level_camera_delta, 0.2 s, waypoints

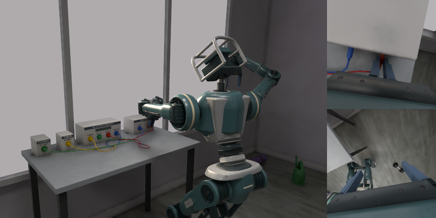R 495 197 1782, 0 100 0, 87 0 50, 110. L -84 510 1791, -25 92 29, 75 0 67, 11. Base. Camera 562, 0 21 98, 100 -2 0

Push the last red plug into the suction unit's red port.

R499500500500500500500 L485498509502498503489 B500500500
